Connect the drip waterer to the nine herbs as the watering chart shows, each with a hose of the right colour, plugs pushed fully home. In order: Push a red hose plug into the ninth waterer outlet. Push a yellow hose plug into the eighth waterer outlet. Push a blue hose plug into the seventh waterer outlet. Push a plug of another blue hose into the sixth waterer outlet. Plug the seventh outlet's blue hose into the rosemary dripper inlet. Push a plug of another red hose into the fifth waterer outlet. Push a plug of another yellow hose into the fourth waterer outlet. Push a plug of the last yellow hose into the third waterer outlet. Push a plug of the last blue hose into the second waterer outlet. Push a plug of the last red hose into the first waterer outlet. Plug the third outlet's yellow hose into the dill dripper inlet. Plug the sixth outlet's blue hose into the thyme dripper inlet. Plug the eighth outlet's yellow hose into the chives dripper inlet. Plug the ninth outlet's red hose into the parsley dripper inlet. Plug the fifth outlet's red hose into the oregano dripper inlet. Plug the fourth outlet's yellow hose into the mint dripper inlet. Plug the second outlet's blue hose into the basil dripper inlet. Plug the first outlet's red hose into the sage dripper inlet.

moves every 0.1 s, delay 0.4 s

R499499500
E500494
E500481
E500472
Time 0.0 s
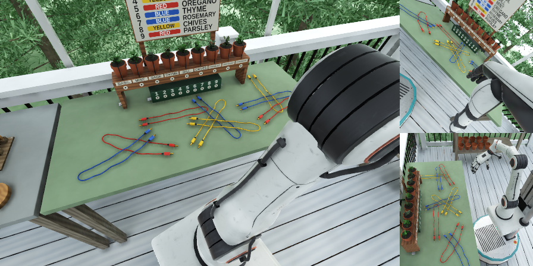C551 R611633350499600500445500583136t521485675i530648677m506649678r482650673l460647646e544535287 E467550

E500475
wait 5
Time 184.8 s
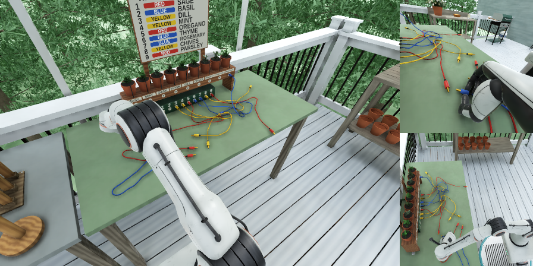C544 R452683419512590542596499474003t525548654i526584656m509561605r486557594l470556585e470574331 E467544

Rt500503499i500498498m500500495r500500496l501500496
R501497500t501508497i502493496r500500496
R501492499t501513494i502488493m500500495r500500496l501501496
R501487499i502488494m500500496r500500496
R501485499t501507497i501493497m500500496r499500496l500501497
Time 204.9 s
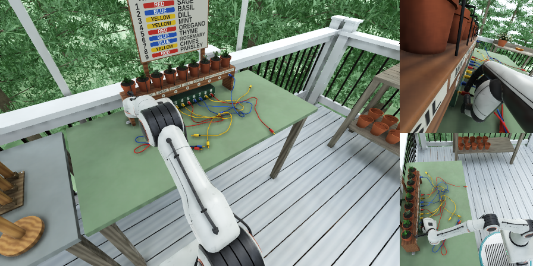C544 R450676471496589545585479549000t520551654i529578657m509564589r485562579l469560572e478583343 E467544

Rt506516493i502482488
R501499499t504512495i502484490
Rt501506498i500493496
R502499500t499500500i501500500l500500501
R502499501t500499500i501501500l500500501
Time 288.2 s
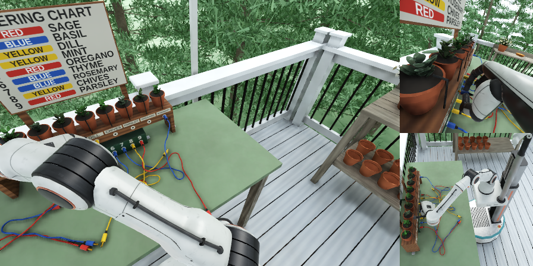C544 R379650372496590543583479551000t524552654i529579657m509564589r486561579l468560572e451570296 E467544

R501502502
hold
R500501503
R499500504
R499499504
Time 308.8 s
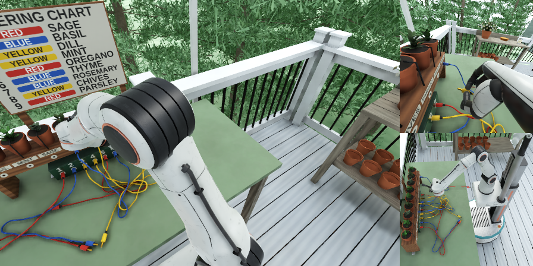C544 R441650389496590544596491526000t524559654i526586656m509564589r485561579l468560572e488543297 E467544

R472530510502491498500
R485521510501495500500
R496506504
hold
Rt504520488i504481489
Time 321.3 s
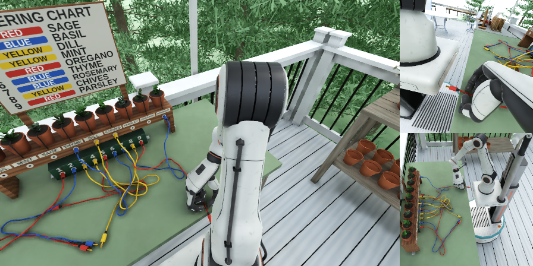C544 R509683331518591463410500457003t525549654i526585656m509561605r486557593l470555585e522542314 E467544

Rt499503500i500495500
Rt499503500i500495500
Rt499503500i501495500
Rt499503501i501496500
Rt499503501i501496500
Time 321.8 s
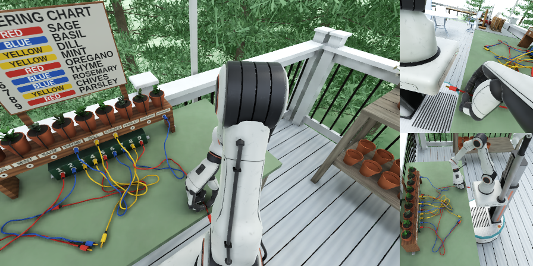C544 R509682331518591463410500457000t525553654i526579657m509561605r486557593l470555585e522542314 E467544

Rt499504500i500496499
Rt499501499i500497499m499500499
Rt500505498i501494497m500500496r500500497l500500497
Rt500507496i501492495m500499495r500500496l501501496
Rt500508496m500500495r500500496
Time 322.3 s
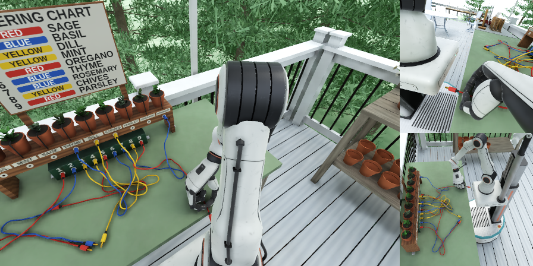C544 R509682331517591463410500457000t526556655i527574657m509561605r486557593l470555585e522542313 E467544

Rm500500495r500500496l501501496
Rm500500496r500500496
Rm500500496r500501496l500501497
Rm500500496r500501496l500501497
Rt500509496i502491495m500500496r500501496l500501497
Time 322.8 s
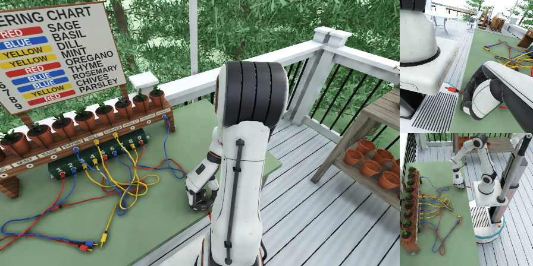C544 R509682331517591463410500457000t525556654i527574657m509561599r486557589l470556581e522542314 E467544

R501497499t500510495i502490494m500500496r499501496l500501497
R501492500m500501497l500501497
R504488508500498500500t500509496i502491495m500502498r499502498l500501498
R507488518500497500500t500506498i501494497m500502498
R509493525499495500500t500507497i501493496r500502499
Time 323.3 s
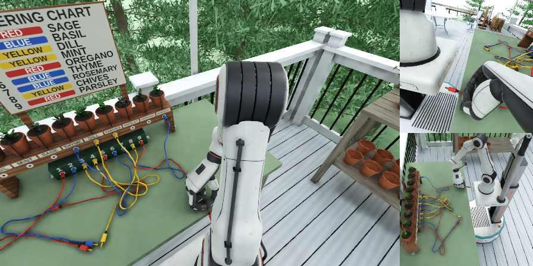C544 R509682331518591463410500457000t525556654i527574657m509562593r486558582l470558575e522542314 E467544

R510498529499492499500t500508496i502492495
R511500530500490499500t500509495i502490494
R511500530500490499500t500510495
R511500530500490500500i502489493
R509501530500491500500
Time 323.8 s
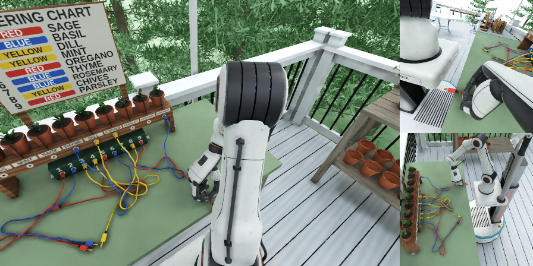C544 R512678339519591464413499451000t525556655i526574657m510564589r486560580l469559572e523542314 E467544

R504503529500494499500
R499505526500496499500
R497509515
R499511504t500509495i502491494
R500508499t500510495i502490494
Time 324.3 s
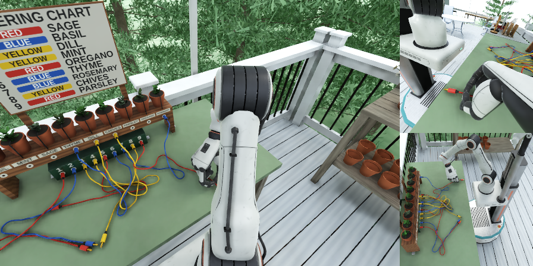C544 R518678357525591468422499437000t525556655i526574657m510564589r486561580l469559572e522549326 E467544

Ri502489494
Rt500509496i502491495
Rt500506497i501494496
Rt500505498i501494497
hold
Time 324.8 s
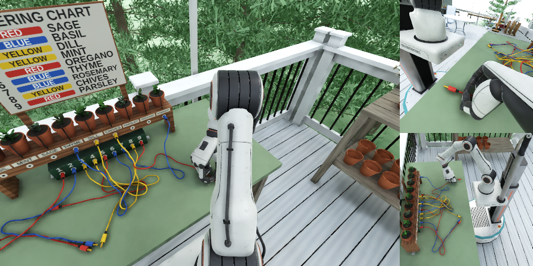C544 R517682362526591468424499435000t525556655i526574657m510564589r486561580l469559572e521555333 E467544

hold
hold
R499500499
hold
hold
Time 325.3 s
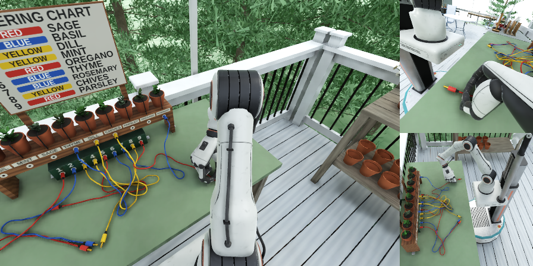C544 R517682362526591468424499435000t525556655i526574658m510564589r486561580l469559572e521554333 E467544

hold
Ri501495496
Rt499500498i500501498m500498504r500499502l501498503
Rt499493499i499510499m500499506r500498506l501498504
Rt499489500i498514499m499500510r500498508l501497510
Rt500490501m499499507l501498509
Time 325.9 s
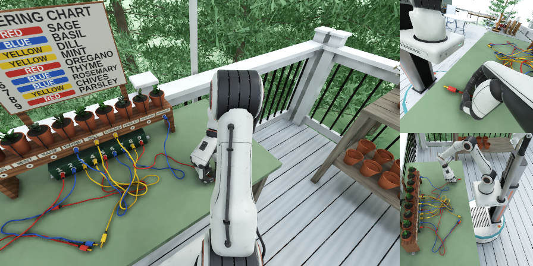C544 R517682362526591468424499435000t525556655i526574658m510564589r486561580l469559572e521554333 E467544

Rm500500504
Rt500497501m500500503r500500503
Rm500500503l500500501
Rt500498500m500500503r500500503
Rm500500503r500500503
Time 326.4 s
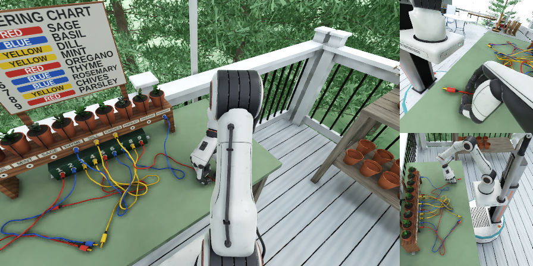C544 R517682362526591468424499435007t524547654i525587656m509562599r486558588l470556582e521554333 E467544

Rt499499500m500500503r500499502
Rt500501500r500499502
R500498499
R500495499
R500491499
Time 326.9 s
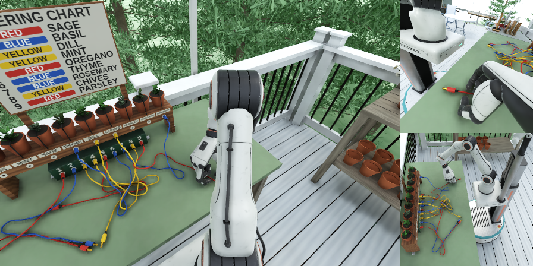C544 R517682362526591468424499435011t525543654i525589656m509562603r486558592l469555584e521554333 E467544

R501487500
R500484501
R499482506498500498500
R499483508497500497500
R499490506
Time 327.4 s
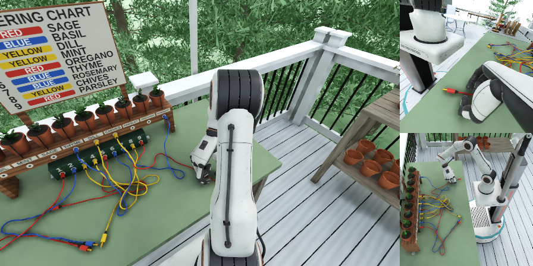C544 R517680362526591468424499435010t525544654i525589656m509562605r486557594l469555584e521553332 E467544

R500497501
hold
hold
R508505489500495500500
R515510480500489500500
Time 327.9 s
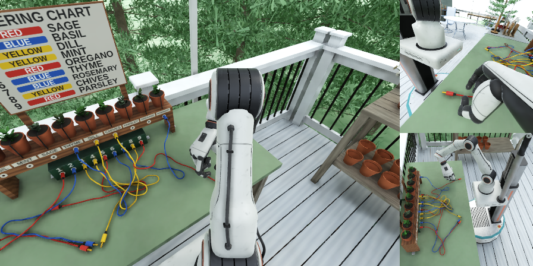C544 R517672365528590466424500435010t525544654i525589656m509562605r486557594l469555584e520552330 E467544

R518512476500488500500
R516511478500489500500
R510511486500493500500
R503512495
R500511499
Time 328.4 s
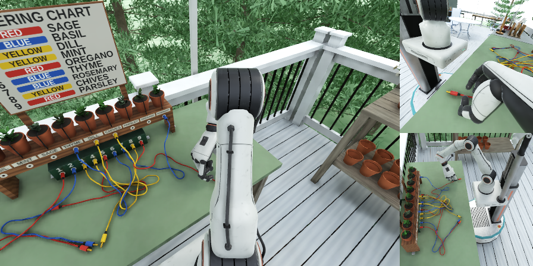C544 R520675361531590469429500429010t525544654i525589656m509562605r486557594l469555584e520552330 E467544

R500507500
R500503500
hold
R500500499
hold
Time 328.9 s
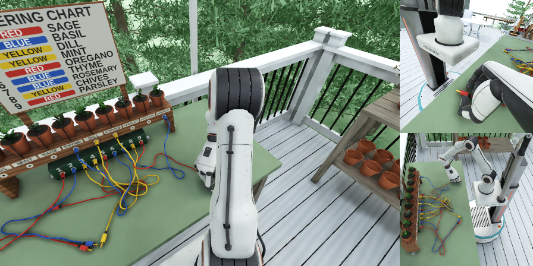C544 R525682355534590472437500422010t525544654i525589656m509562605r486557594l469555584e520552330 E467544

Rt499502501i500498501
Rt500504500i501496500
R501501499t500504500i501495500
Rt500504500i501495500
R500501499i500496500
Ri500495500
Rt499503500i500495500
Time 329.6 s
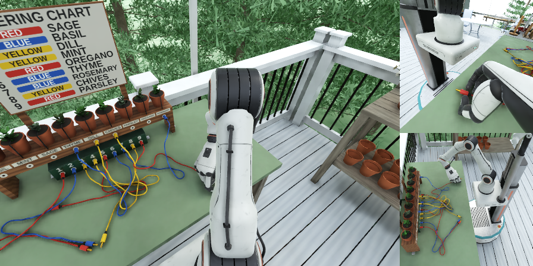C544 R525682355534590472437500422007t525546655i525587657m509562605r486557594l469555584e520552330 E467544

Rt499499500i499500500
Rt499501499i500499499m500500498r500500498l501500499
R500500499t500504498i501496498m500500496r500500496l501501496
R500496499t501511495i502489494m500500495r500500496
R500491499t502518491i503484490m500500495r500500496l501501496
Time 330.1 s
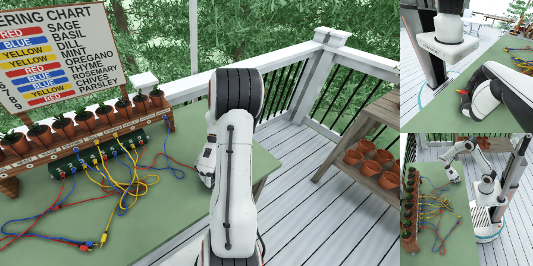C544 R525682355534590472437500422000t525550655i526581657m509562605r486557594l469555584e520552330 E467544

R500487499t501513494i502488493m500500495r500500496l501501497
R500485500500502500500t501510496i502491496m500500496r500500496l501501497
R499478501502511500500t501509497i502492497m500500496r500501496l500501497
R497472502504521500500t501511496i502490496m500500496r500501496l500501497
R493469503505526501500m500500496r499501496l500501497
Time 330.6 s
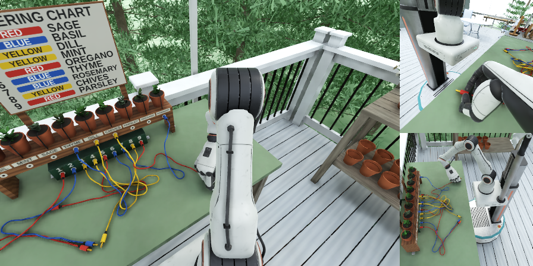C544 R525681355534590472437500422000t525551653i526579655m509562600r486557589l470557580e520551329 E467544

R488471505505527501500t502513494i502488493m500501496r499501496l500501497
R485473506505527500500t502515493i503486492r499501497
R484473507505527499500t502517491i503484490m500502498r500502498
R483474507504527499500t502520490i502482489r500502499l500500499
R483474507504527499500t503522488i499480487r500502499
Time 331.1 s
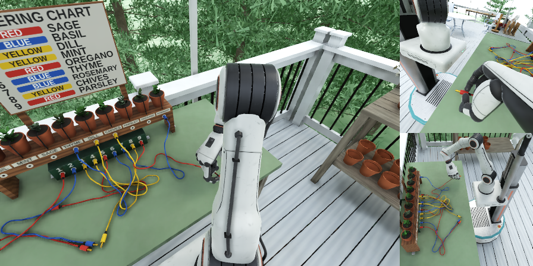C544 R523668356526592469419503442000t525552654i527579656m509562592r486558583l470558575e524545319 E467544

R483474507504527499500
R483474506504526499500
R481475507504527499500
R478478508504527499500
R476483509503527499500
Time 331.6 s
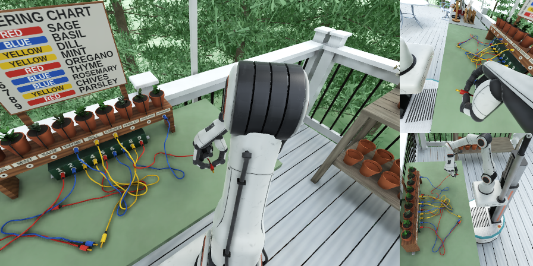C544 R513654360511594467401509491000t523552654i526579656m509564589r486560580l469559572e525538303 E467544

R474487510502527500500
R472491511503527501500
R472496510503527501500
R471498510503528501500
R471500510503527501500
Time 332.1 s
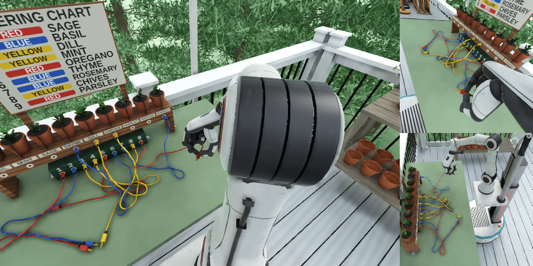C544 R502642365499595469407511536000t524552654i526579656m509564589r486561579l469559572e521534283 E467544

R471500510503526502500
R473500509504525502500
R477500508504522502500
R480500507504519502500
R482500506504517501500
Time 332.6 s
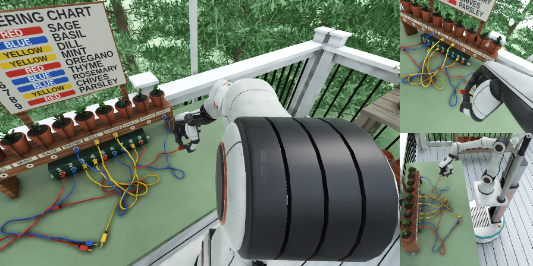C544 R485639371483596476442510581000t524552654i526579656m509564589r486561579l469559572e521534269 E467544

R483500505503515501500
R486499504503512501500
R489500504503510501500
R489500504502509501500
R489501503502509501500
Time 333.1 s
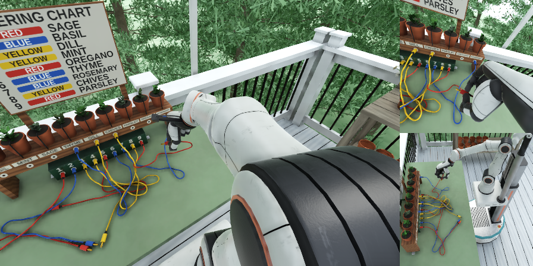C544 R472640377473596489479505598000t524552654i526579656m509564589r486561579l469559572e524535261 E467544

R489500503502510501500t505521488
R489501503502510502500
R489501504502509502500
R489501503502509501500
R489501504502510501500
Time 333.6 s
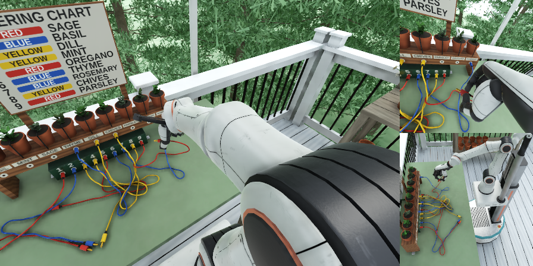C544 R465640379470595498499501600000t524552654i526579656m509564589r486561579l469559572e527535262 E467544

R490501504502510501500
R487502504503512501500
R483502506504515501500
R481503507505517501500
R478505508505520501500
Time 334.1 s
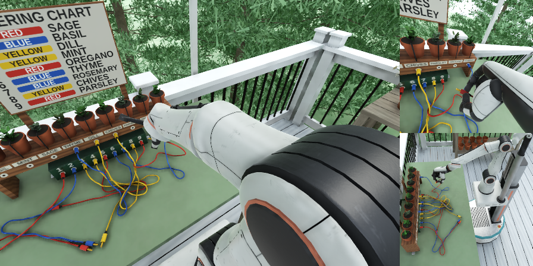C544 R459641382469595508517498598000t524552654i526579656m509564589r486561579l469559572e527534266 E467544

R474506510507523501500
R471508511508525500500
R470510512508526500500
R472515515507524499500
R475521520505519499500
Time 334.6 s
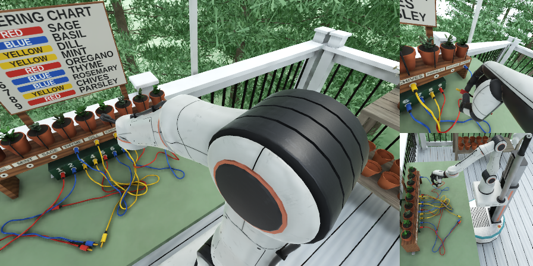C544 R449642386472593524546491588000t524552654i526579656m509564589r486561579l469559572e519533277 E467544

R483519517503512499500
R494509508t506521489
hold
hold
Rt505517491i504484490m500500499r499501499l500501499
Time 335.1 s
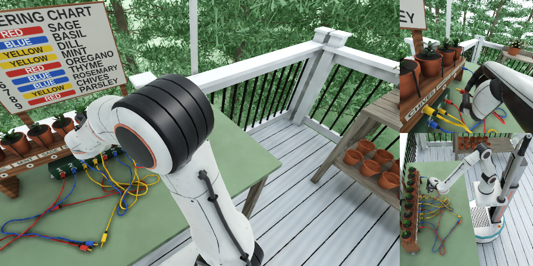C544 R436647394487588545577480561000t524552654i526579656m509564589r486561579l469559572e490541296 E467544

Rt504513494i502488493m500501497r499502498l500501498
Rt503509496i500491495m500501498l500501499
hold
R502499500i502492496m500499501r500500501l501499501
hold
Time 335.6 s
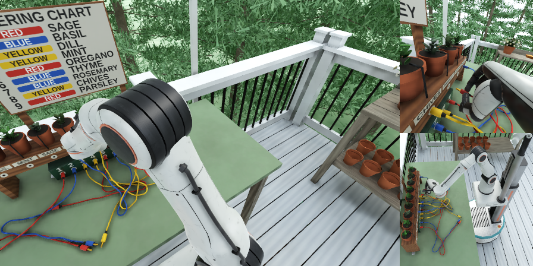C544 R433651397491588547581479555000t526552654i528579656m509564589r486561579l469559572e486544299 E467544

hold
hold
R500499502498500498500
R498500505495499496500
R498500506493499496500
